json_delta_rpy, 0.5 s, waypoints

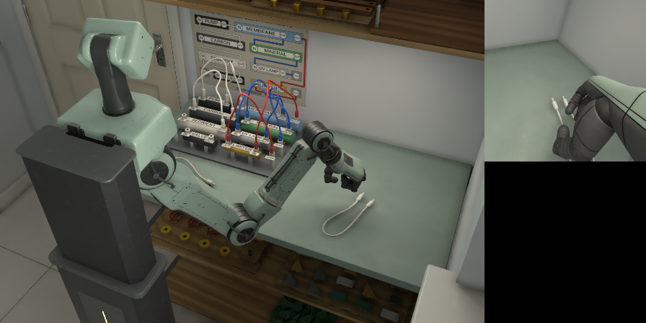R 553 -354 98, 12 20 -97, 39 -91 -14, 13, tips 22 34 129, 23 79 130, 8 52 89, -13 48 80. Base. Camera -666 -654 1249, 67 36 -65, 44 -90 -4

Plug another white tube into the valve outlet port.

{"arm": {"position": {"x": 2.0, "y": -49.7, "z": -21.3}, "rotation": {"roll": -1.6, "pitch": -7.3, "yaw": -33.3}, "thumb": {"thumb_x": 0.1, "thumb_y": 0.2, "thumb_z": 0.0}, "index": {"index_x": -0.1, "index_y": -0.2, "index_z": 0.0}, "middle": {"middle_x": 0.0, "middle_y": 0.1, "middle_z": 0.2}, "ring": {"ring_x": 0.0, "ring_y": 0.0, "ring_z": -0.1}}}
